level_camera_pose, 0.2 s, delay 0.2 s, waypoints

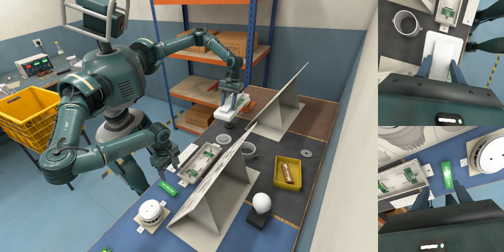R -147 652 557, 1 100 0, -66 1 -75, 60. L 136 576 896, -20 94 -29, -82 0 57, 43. Base. Camera 754, -6 61 79, 99 10 0
R463663389501600500434501425060 L534644474480594471418500557043 B500500500

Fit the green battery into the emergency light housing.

L534644474480594471418500557033 B494496484
